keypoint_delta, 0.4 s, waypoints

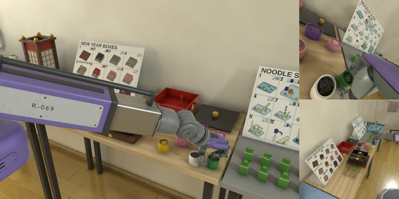R 220 580 691, 13 99 5, 90 -13 42, 31, tips 15 13 122, 15 82 123, 6 36 87, -9 31 78, -18 32 70. Base. Camera 619, 0 45 89, 100 0 0

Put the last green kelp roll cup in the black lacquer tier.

R500500500508499503493501496t500504500i500491500m500500499r500500499l500500500 B500500500
